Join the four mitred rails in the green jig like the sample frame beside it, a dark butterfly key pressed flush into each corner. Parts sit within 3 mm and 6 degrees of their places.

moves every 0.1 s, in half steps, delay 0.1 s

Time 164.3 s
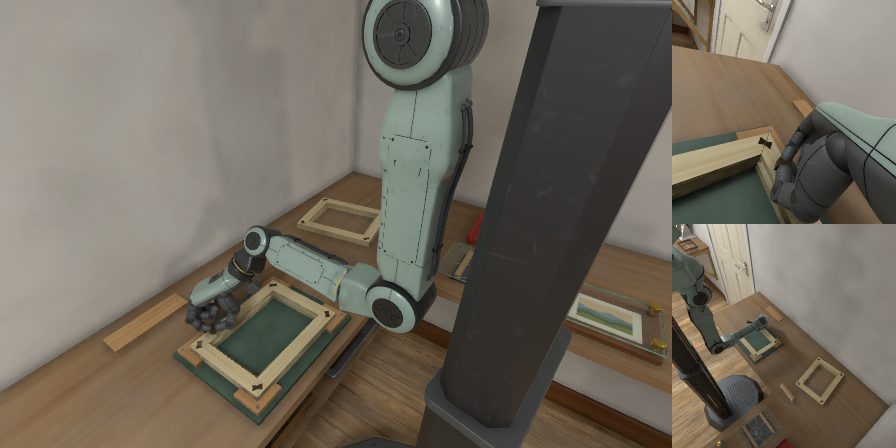C532 R430667400495598483400494493000t522542628i525567631m508552586r487549576e532606366

Ri501496498m500500496r500500497
Rm500500496r500501497
hold
Rt501505498m500501497r500501497
R500496500m500501497
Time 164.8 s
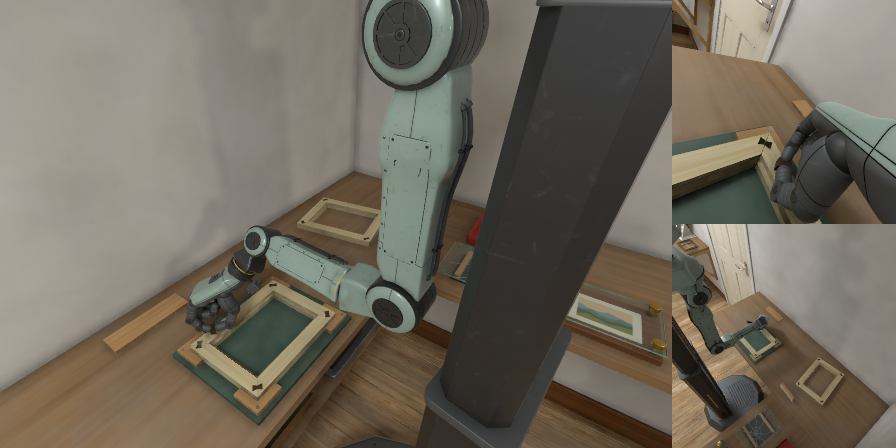C532 R430667400495598483400494493000t522542629i525567631m508552580r487550571e532606366

R499490497502500501500i501495498r500501498
R495488489504498508500m500501498r500501498
R492488480507496514500r500501498
R487490472511494519500t500506498r500501499
R485496468513492520500
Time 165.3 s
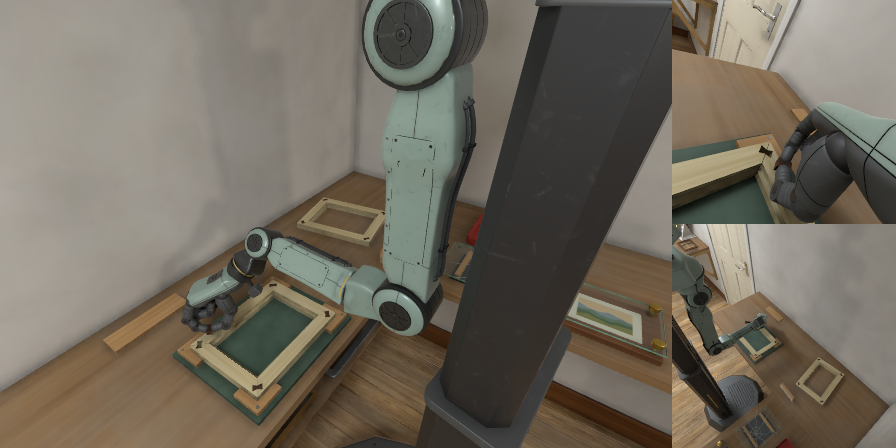C532 R428664397488598487401487491000t523542629i525566631m508554576r487551568e535606365

R484502470512492522500
R484506473510494521500
R489508481507496514500
R495506489504496508500
R498502496501498506500
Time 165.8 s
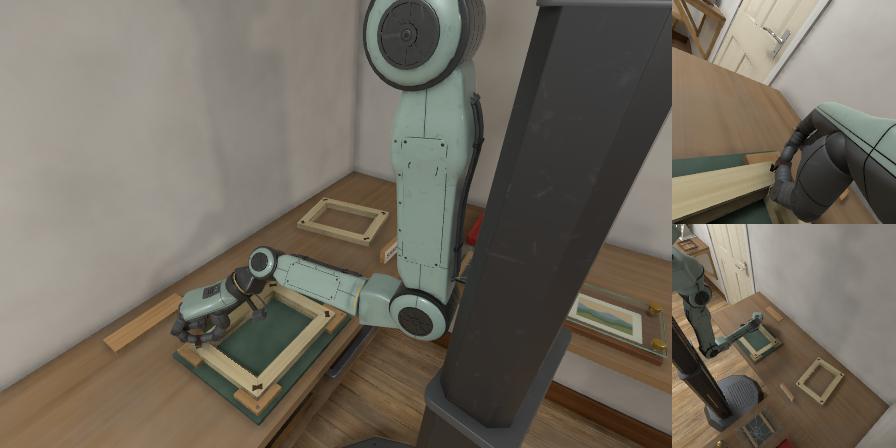C532 R424665391472596496406472483000t522542629i525567631m508554576r487551568e541605362

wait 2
R500500500
hold
R500504500
R500506500
R500506500
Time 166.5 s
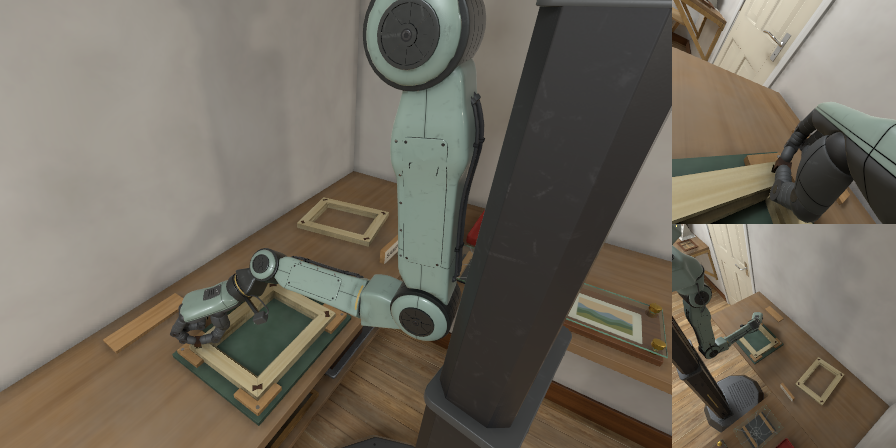C532 R424666390471596496406470482000t522542629i525567631m508554576r487551568e542605361

R500504500
R500504500
R500504500
R500504500503502499500
R501502498504504501500t501504498
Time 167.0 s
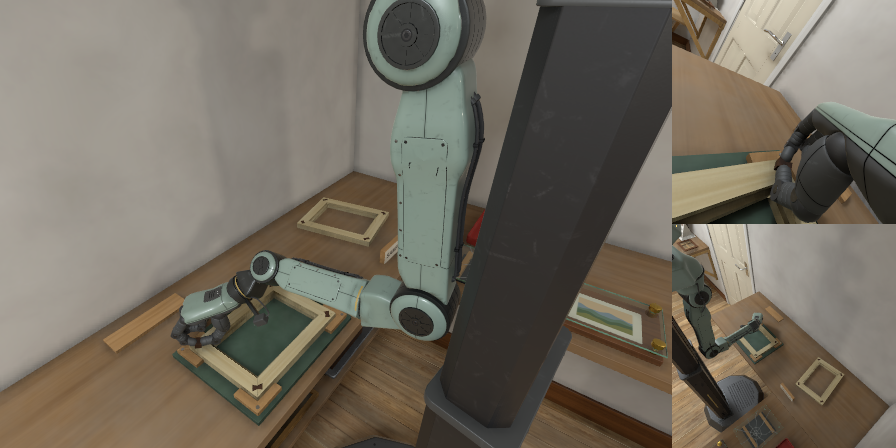C532 R424667390471595496406470482000t522543629i525567631m508554576r487551568e541605362

R502502497503504502500i500496497
R502502497503504502500i500495497r500500501
hold
Rt501505498r499500500
Rr500500499
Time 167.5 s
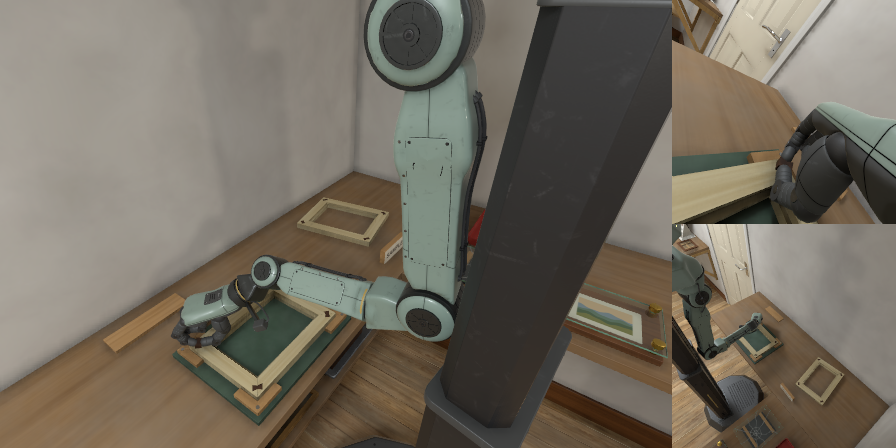C532 R424667390470595500406470484000t522543629i525567631m508554576r487551568e544605361

hold
Ri501494497
R499502502497498501500
R501502503494496498500
R501502503493494496500
R501502503492494494500
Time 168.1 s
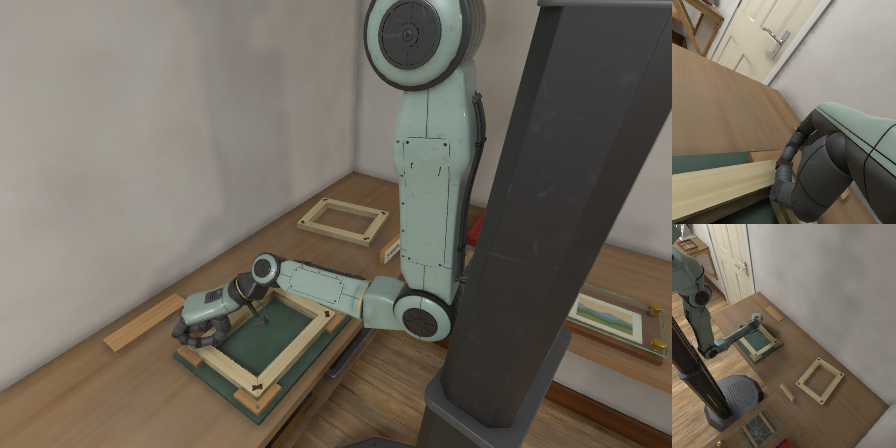C532 R424667390471595496406470483000t522543629i525567631m508554576r487551567e543605361

R499502504493496493500
R498502506493498488500
R498502506494500487500
R498502506494502487500t500504498i501495497
R498502503497504483500t500503499r500500501
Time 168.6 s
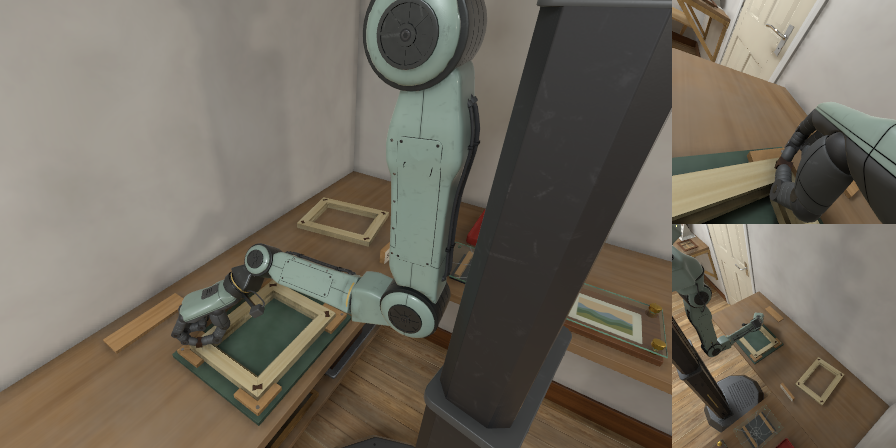C532 R424667391480597490404478483000t523543629i525567631m508554576r487551567e538606364

R498502503498504482500
R496500502499506480500t500504498i501494497
R497500501499506480500
R499500502499502487500r500500499
hold
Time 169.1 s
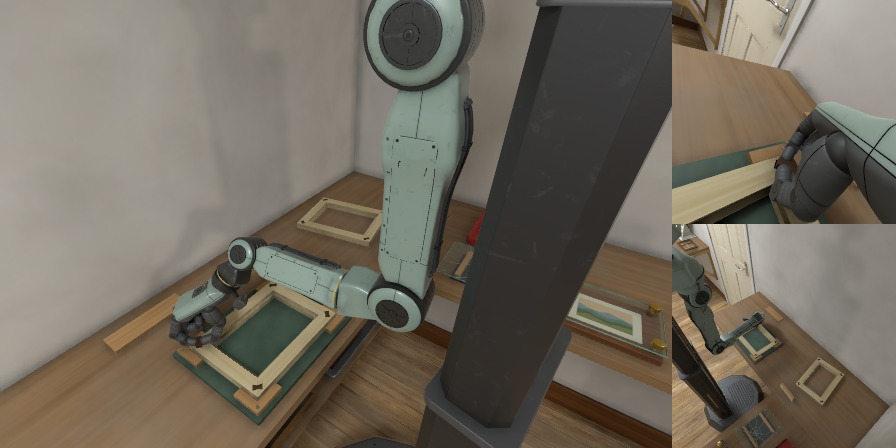C532 R424668391496599488401495488000t523542629i525567631m508554576r487551568e532606367

R500500500
hold
hold
R501498498502500504500
R501494498503500509500
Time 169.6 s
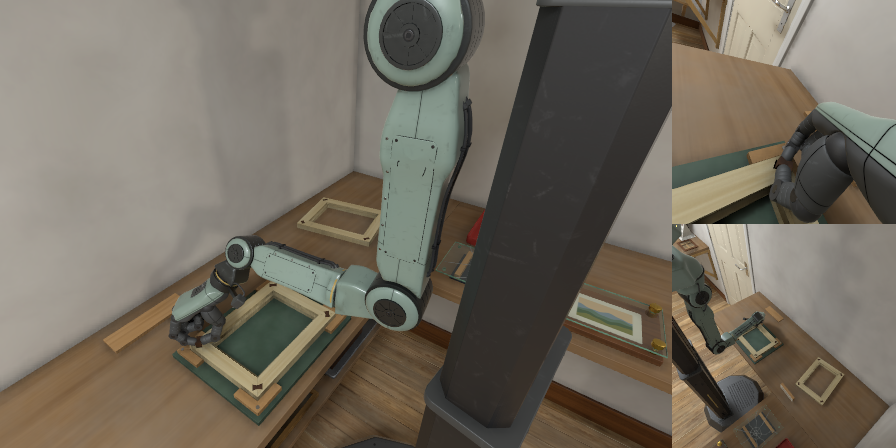C532 R424668391497599488401495487000t523542629i525567631m508554576r487551567e531606367

R501492496507498519500
R502492497510496525500
R502496497510496525500
R501498498510498521500
R501500498507500512500
